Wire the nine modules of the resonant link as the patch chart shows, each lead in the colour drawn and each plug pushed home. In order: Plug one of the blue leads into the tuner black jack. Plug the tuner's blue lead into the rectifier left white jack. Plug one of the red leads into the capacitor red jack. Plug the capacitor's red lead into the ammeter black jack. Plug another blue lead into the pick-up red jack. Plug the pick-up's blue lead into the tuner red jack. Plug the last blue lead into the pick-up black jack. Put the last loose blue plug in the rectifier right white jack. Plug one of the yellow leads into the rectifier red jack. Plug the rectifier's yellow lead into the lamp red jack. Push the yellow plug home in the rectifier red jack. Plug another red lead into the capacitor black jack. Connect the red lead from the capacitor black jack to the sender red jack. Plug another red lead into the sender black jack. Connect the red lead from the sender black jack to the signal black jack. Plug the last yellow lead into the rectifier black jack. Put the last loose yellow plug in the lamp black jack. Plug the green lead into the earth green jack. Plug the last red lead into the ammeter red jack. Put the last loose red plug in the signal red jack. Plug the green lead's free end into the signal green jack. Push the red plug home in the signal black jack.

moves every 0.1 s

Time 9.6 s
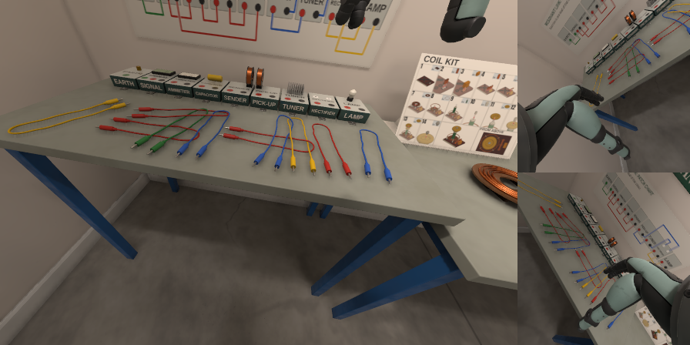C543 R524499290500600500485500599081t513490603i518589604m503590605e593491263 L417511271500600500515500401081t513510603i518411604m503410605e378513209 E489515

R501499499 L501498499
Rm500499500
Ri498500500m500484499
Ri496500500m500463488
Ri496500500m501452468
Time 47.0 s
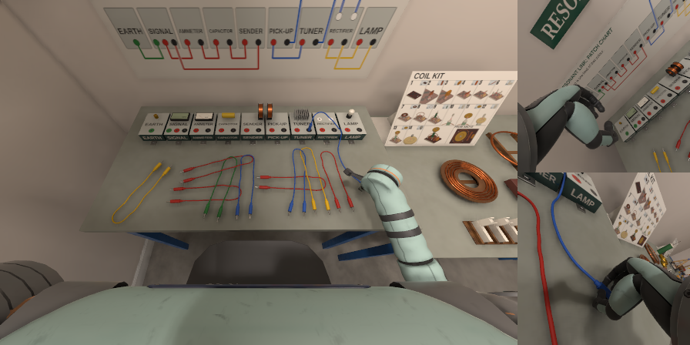C559 R600646319500600500579500562000t515530589i516547591m505537557e597616232 L427523343500600500499500400012t514478591i514444592m505463562e382514272 E500555

R500488499
R500478500501500500500
R500470502502500501500m500500498
R499463506504501503500e495502514
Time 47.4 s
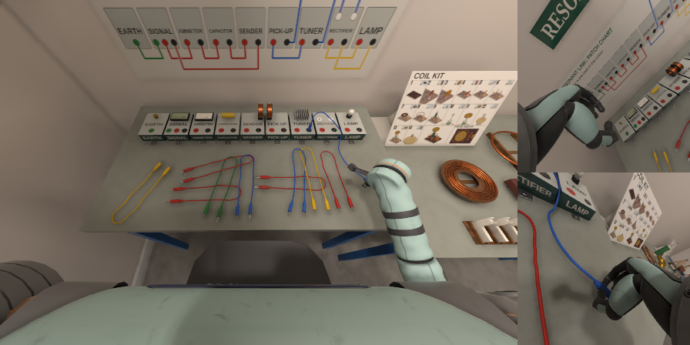C559 R599639319500600501579500562000t514530589i516547591m505537555e595617234 L427523343500600500499500400012t514478591i514444592m505463562e382514272 E500555

R497460510507501505500e495502517
R496457515511501507500e494502520
R495456519514502509500e494501522
R493457521515502511500e494499523
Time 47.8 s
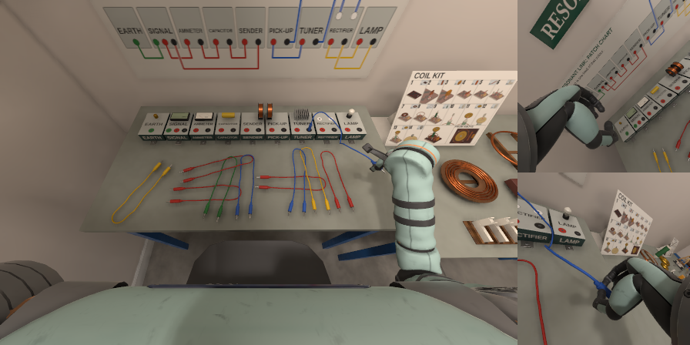C559 R597619326489598517580499560000t514530589i516547591m505537554e593617243 L427523343500600500499500400012t514478591i514444592m505463562e382514272 E500555

R491460523516502511500
R488467525516502510500
R486473528516501510500
R484478530516501510500
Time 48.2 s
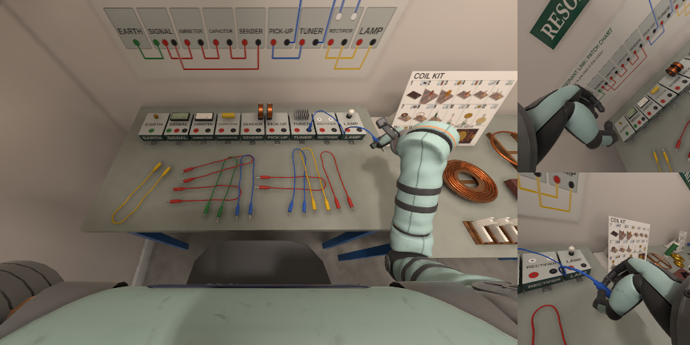C559 R592604339475588540582498557000t514530589i516547591m505537554e590616253 L427523343500600500499500400012t514478591i514444592m505463562e382514272 E500555

R482482531516502510500
R482488535515502510500
R482494538515501510500e495498512
R481501542515501510500e495498511
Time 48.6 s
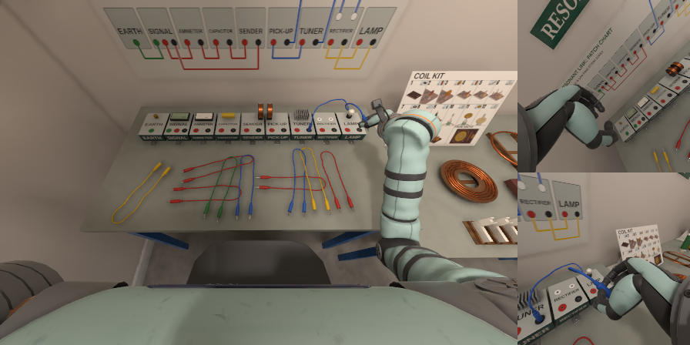C559 R584599356464572558584498555000t514530589i516547591m505537554e587615260 L427523343500600500499500400012t514478591i514444592m505463562e382514272 E500555

R482507544515502509500
R483510544514502509500
R483511543514501509500
R483514540515501509500
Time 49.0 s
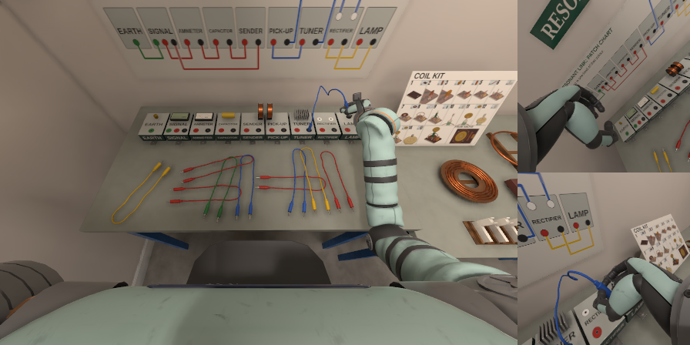C559 R576602376456553572585498553000t514530589i516547591m505537554e582614266 L427523343500600500499500400012t514478591i514444592m505463562e382514272 E500555

R486518535516502510500
R488521530516502510500e482500509
R489523526514502509500i504481486m500501499e485498510
R492525520511502507500e486497510
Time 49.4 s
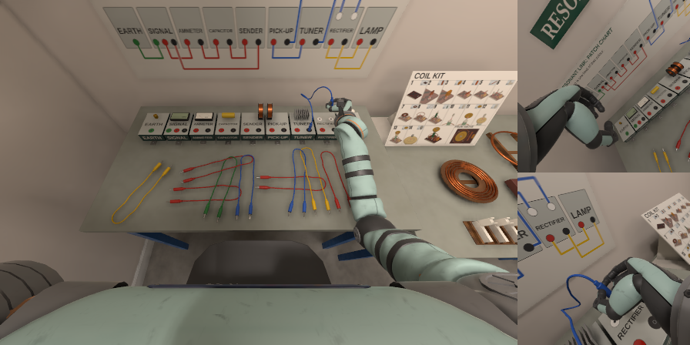C559 R570610391452529583587499550000t514530589i516547591m505537553e575614271 L427523343500600500499500400012t514478591i514444592m505463562e382514271 E500555

R496526516508501505500
R499526512505500503500
R499524508503500502500
R500518504502501501500
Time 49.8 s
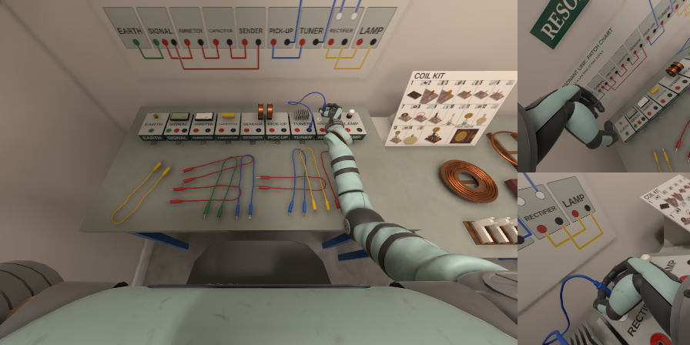C559 R569621398451519585587500550000t514530589i516547591m505538553e568612275 L427523343500600500499500400012t514478591i514444592m505463562e382514271 E500555

R500510502
R500505501
Rt505518490
hold
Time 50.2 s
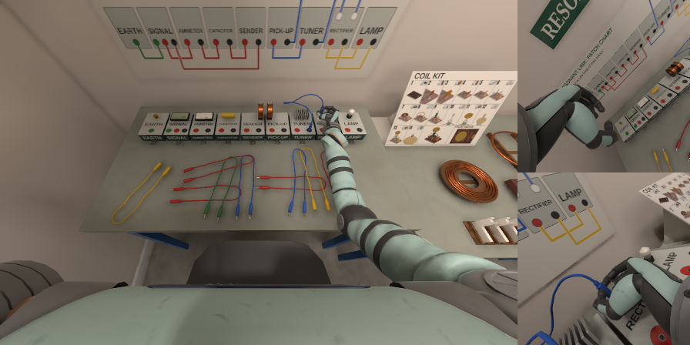C559 R569624399452518586587499549000t514530589i516547591m505538553e565611277 L427523343500600500499500400012t514478591i514444592m505463562e382514271 E500555

hold
hold
hold
hold
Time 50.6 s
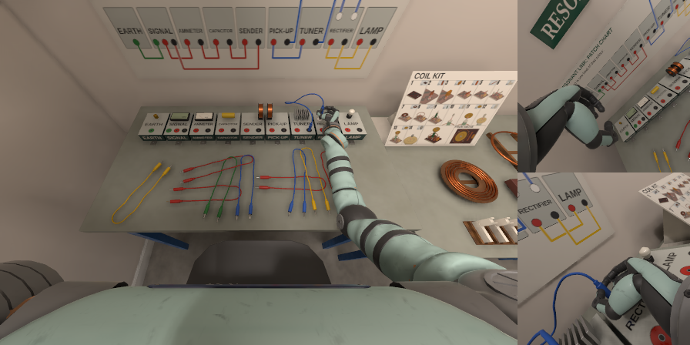C559 R569624399452518586587500549000t515530589i516547591m505538553e565611277 L427523343500600500499500400012t514478591i514444592m505463562e382514271 E500555

hold
R500501498
R499503497
R499505497
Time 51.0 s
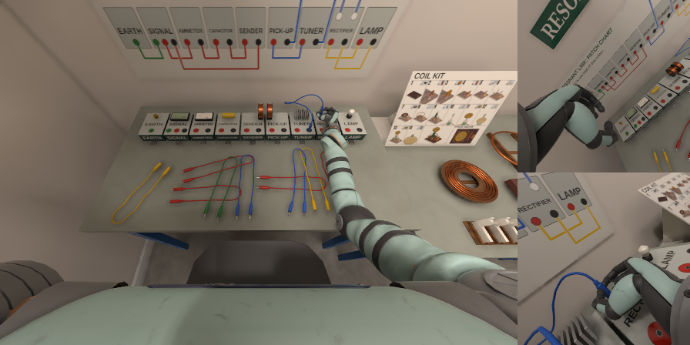C559 R568625398452518586587500549000t515530589i516547591m505538553e564612277 L427523343500600500499500400012t514478591i514444592m505463562e382514271 E500555

R499506498
R499505498
R500503498
R501502499
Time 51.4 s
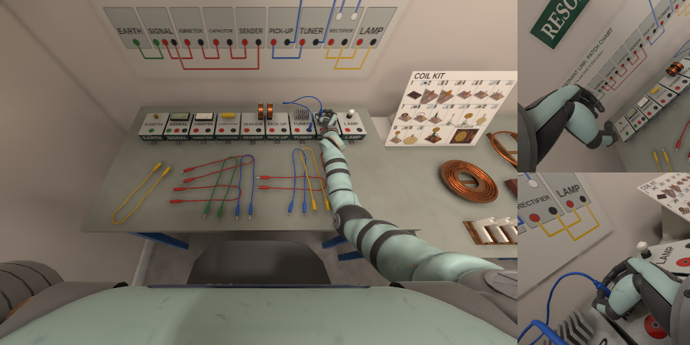C559 R568628398452518586587499549000t515530589i516547591m505538553e562612277 L427523343500600500499500400012t514478591i514444592m505463562e382514271 E500555

hold
R501501498
hold
hold
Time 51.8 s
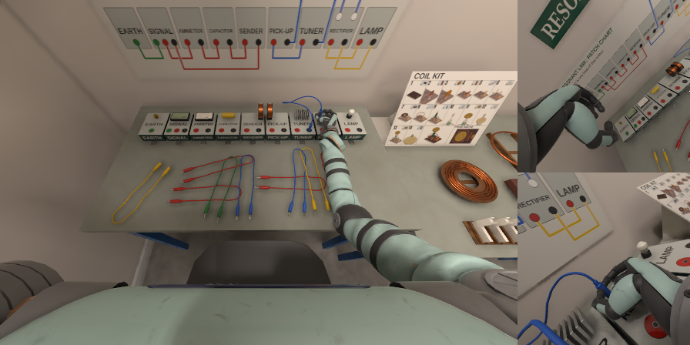C559 R568628398452518586587499549000t516530589i516547591m505538553e562611277 L427523343500600500499500400012t514478591i514444592m505463562e382514272 E500555

R502501498496500498500
R503502497492500496500
R504504496488500494500
R504506496486500492500
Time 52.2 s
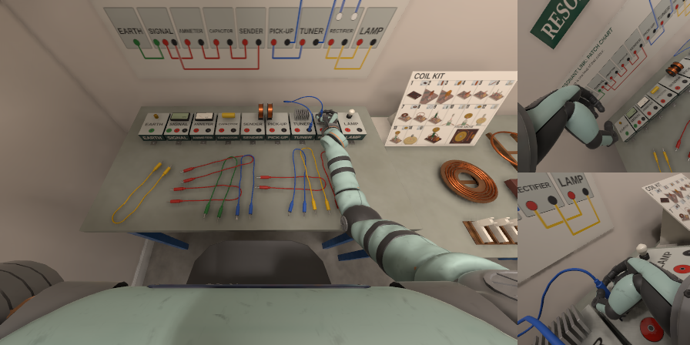C559 R569629398454532583587499549000t516530589i516547591m505538553e567612277 L427523343500600500499500400012t514478591i514444592m505463562e382514272 E500555

R503509496489500494500e514497502
R502509497494500497500i505481484
R502511497
R501512498
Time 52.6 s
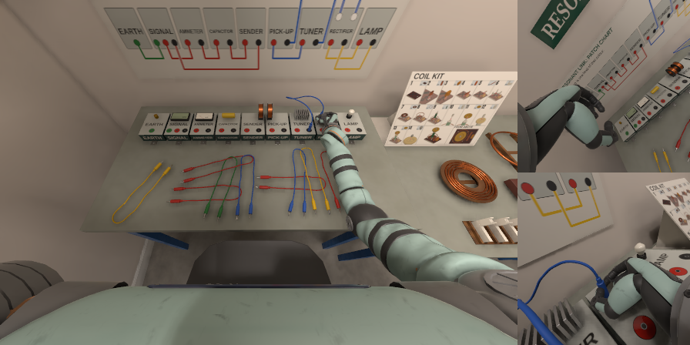C559 R569632397456541580587499549000t518530589i515547591m505538553e571611278 L427523343500600500499500400012t514478591i514444592m505463562e382514272 E500555

R500512498
R500511498t500519489i504481486
R501510498
hold
hold
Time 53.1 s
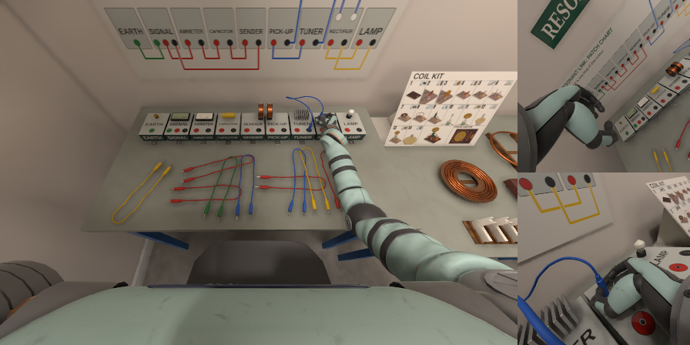C559 R569633398455540580587499549000t518531588i516547591m505538553e570611278 L427523343500600500499500400012t514478591i514444592m505463562e382514273 E500555

R501503499
R501499499t499514493i502485490
R500499499t500505498i501494497
Rt501500500i499500500
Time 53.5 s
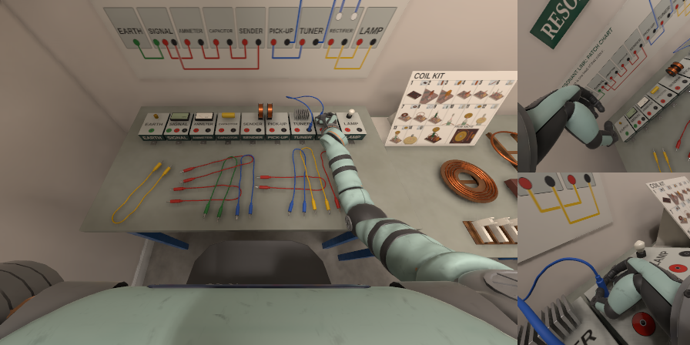C559 R569633397456541580587499549000t518530589i516548592m505538553e570611277 L427523343500600500499500400012t514478591i514444592m505463562e382514272 E500555

Rt501499500i500501500
Rt500498500i500501500
Rt500498499i500501499
Rt499494500i499506499m500500501
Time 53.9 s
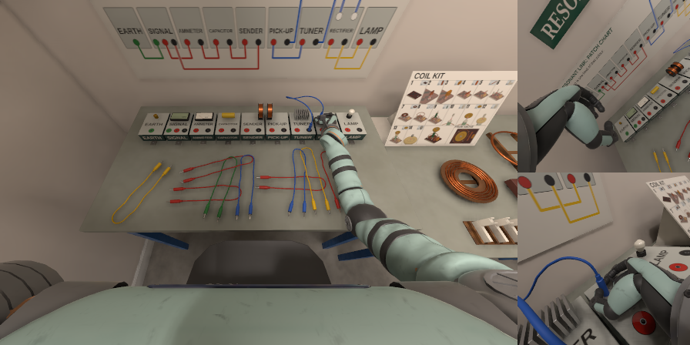C559 R569633397456541580587499549004t518528589i516550592m505538553e570611277 L427523343500600500499500400012t514478591i514444592m505463562e382514271 E500555

Rt497492501i498508499m500499505
R501498499t497495502i499506500m500500505
Rt497499501i499502500m500500505
Rt498501501m500500505
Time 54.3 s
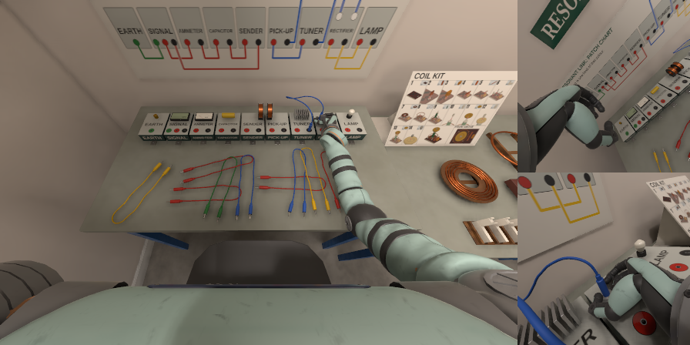C559 R569633397456541580587499549012t515522590i514557591m505538558e570611277 L427523343500600500499500400012t514478591i514444592m505463562e382514271 E500555

R503496496
R505494492m500499503
R508491487
R510487482
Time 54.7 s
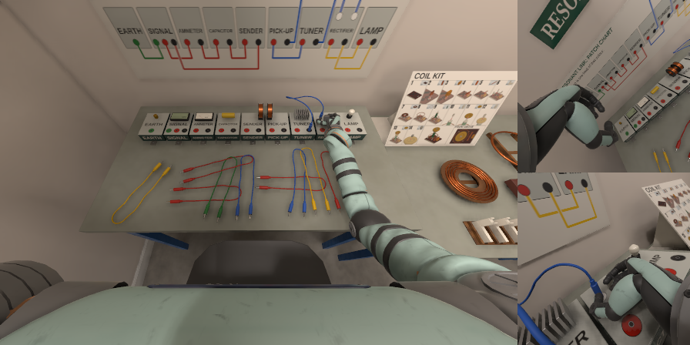C559 R571631393456541580587499549011t514523591i514557591m505536562e573612274 L427523343500600500499500400012t514478591i514444592m505463562e382514271 E500555

R510482478m500500501
R509478475
R507474473e517507479
R506472472
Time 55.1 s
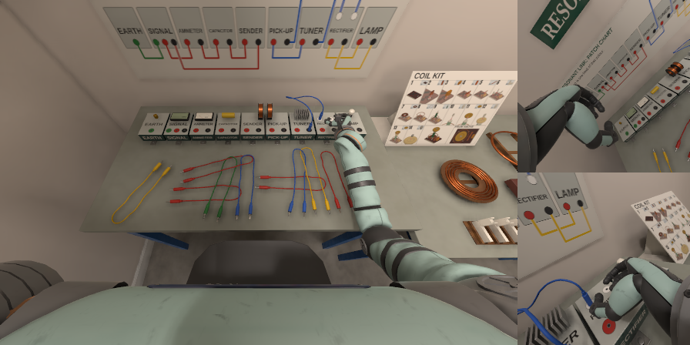C559 R575621382456541580587499549011t514523591i514557591m505536562e579616264 L427523343500600500499500400012t514478591i514444592m505463562e382514271 E500555

R505472470501499501500
R504472468503498502500
R504475464505497504500
R504478459508496505500e514505463
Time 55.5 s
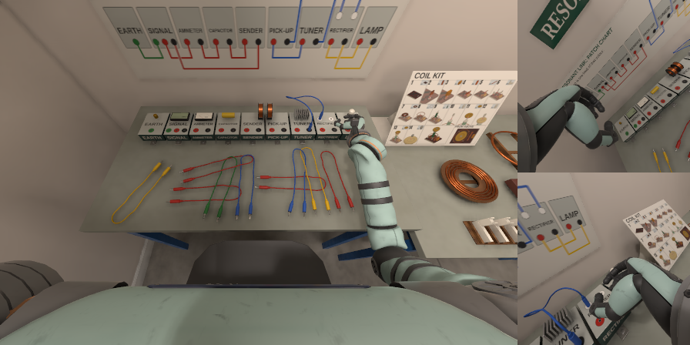C559 R576609367452535580586500551011t514523591i514557591m505536562e584619252 L427523343500600500499500400012t514478591i514444592m505463562e382514271 E500555

R503480456510496506500e515503457
R503482454511495508500
R503483454511494508500
R502484454511494508500
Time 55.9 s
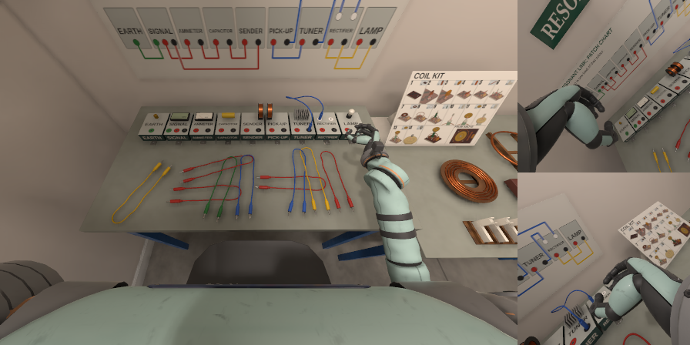C559 R576601347443518580582500558011t514523591i514557591m505536562e589620232 L427523343500600500499500400012t514478591i514444592m505463562e382514272 E500555

R502484456511495508500
R502485461510496507500
R502489471508497505500
R501493481506497503500
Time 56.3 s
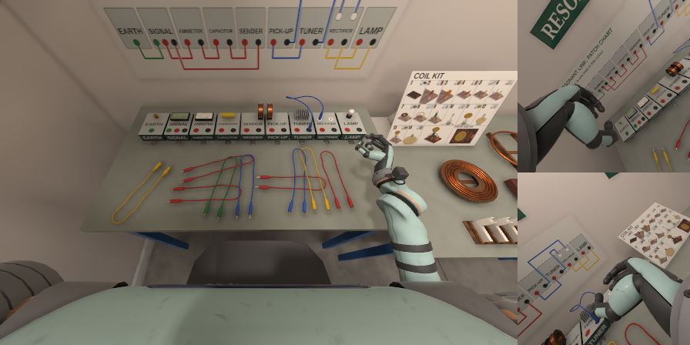C559 R577596333438502579579500562011t514523591i514557591m505536562e591617215 L427523343500600500499500400012t514478591i514444592m505463562e382514272 E500555

R501496491503498502500
hold
hold
hold
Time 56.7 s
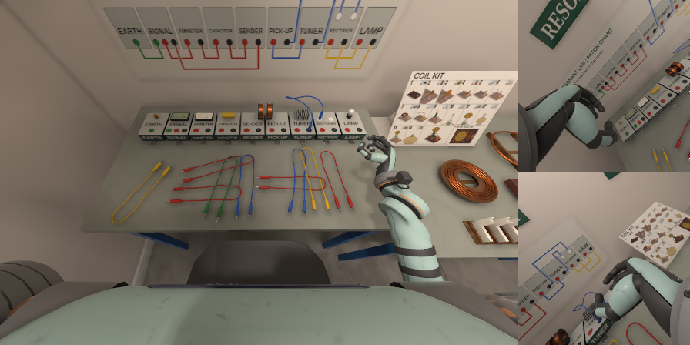C559 R577595331437501578578500563011t514523591i514557591m505536562e591616212 L427523343500600500499500400012t514478591i514444592m505463562e382514272 E500555

hold
L500503500500499501500
L500514504499498502500
R500499499 L500529509497496504500e500511509
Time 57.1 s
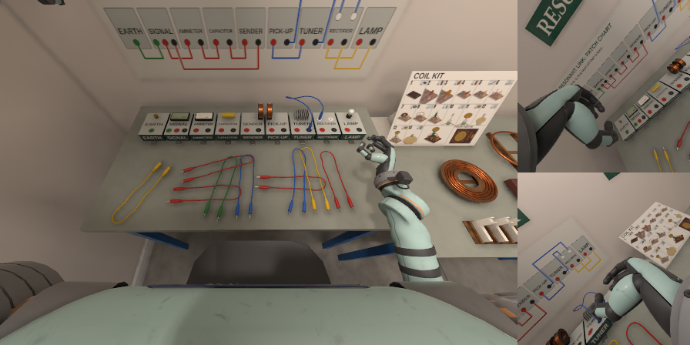C559 R577595331437501578578500563011t514523591i514557591m505536562e591616213 L427528345498600499501499400012t514478591i514444592m505463562e382515273 E500555

L500545513497493506500e501519516
L499559514497492507500e500526517
L500570512497492507500e499531516
L501579506498493507500e498539515
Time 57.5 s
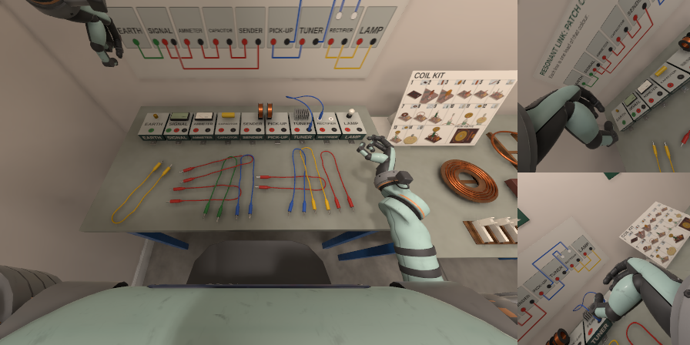C559 R577595331437501578578500563011t514523591i514557591m505536562e591616212 L427556350488599493513494401012t514478591i514444592m505463562e382526279 E500555

L503585499499493506500e498548512
L506587491501494504500e497554507
L510585483502495501500e497555500
L512578475503495498500e497555493
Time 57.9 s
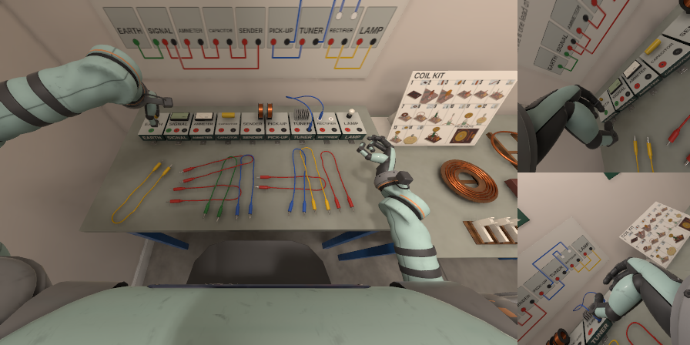C559 R577595331437501578578500563011t514523591i514557591m505536562e591616212 L430595346485599493522496403012t514478591i514444592m505463562e381548283 E500555

L514568469504495496500e497553486
L514558467504495494500e498550482
L513545468504495493500e499543479
L512535471503496493500e500535479
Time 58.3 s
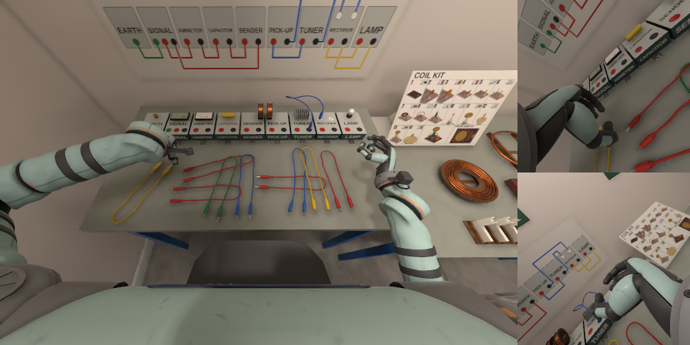C559 R577595331437501578578500563011t514523591i514557591m505536562e591616212 L436618332494600498529499404012t514478591i514444592m505463562e380570275 E500555

L510524477503496494500e500525482
L506515484502497496500e500517487
L503506491501498498500
hold
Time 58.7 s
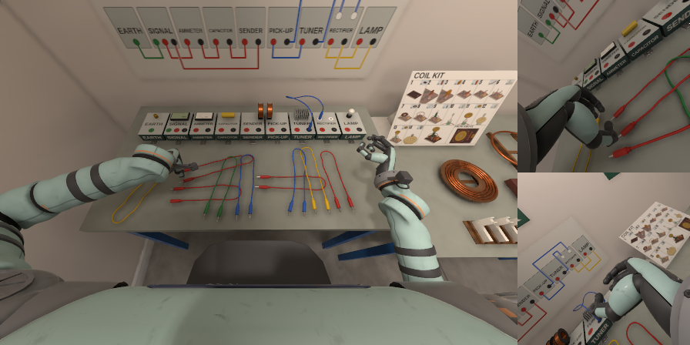C559 R577595331437501578578500563011t514523591i514557591m505536562e591616212 L438624327500600500533500406012t514478591i514444592m505463562e380578269 E500555

hold
hold
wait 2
L499499500
hold
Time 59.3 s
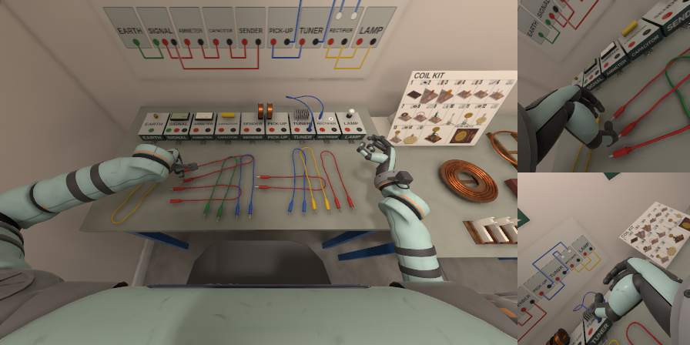C559 R577595331437501578578500563011t514523591i514557591m505536562e591616212 L438624327500600500533500406012t514478591i514444592m505463562e380577269 E500555

hold
L500505499
L500512499
L500520499500501500500
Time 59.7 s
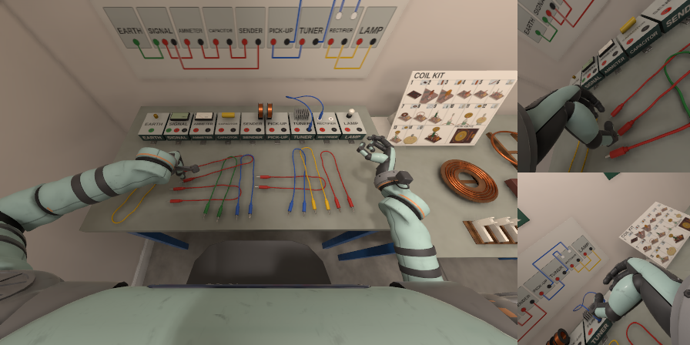C559 R577595331437501578578500563011t514523591i514557591m505536562e591616212 L438629327500600500533500406012t514478591i514444592m505463562e380579269 E500555

L500526499
L500528499
L500526499
L500521499
